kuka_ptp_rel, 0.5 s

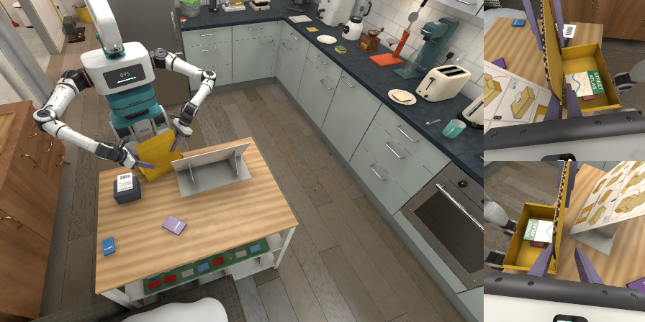R joints 89 35 -104 72 -48 60 -74, 541 -85 915, -7 61 -79, 99 11 0, 50. L joints 70 41 -77 94 -81 59 -40, 505 55 916, 6 -61 -79, -99 -10 0, 9. Torso joints 377. Base. Camera 1485 -149 1913, -53 37 -76, 55 83 2

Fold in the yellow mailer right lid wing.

R: PTP_REL {A1 4.98, A2 9.18, A3 -1.88, A4 5.36, A5 1.47, A6 4.29, A7 -2.24}
R: GRIP(49.9)
L: PTP_REL {A1 0.00, A2 0.02, A3 0.05, A4 -0.07, A5 0.09, A6 0.06, A7 -0.09}
L: GRIP(0.0)
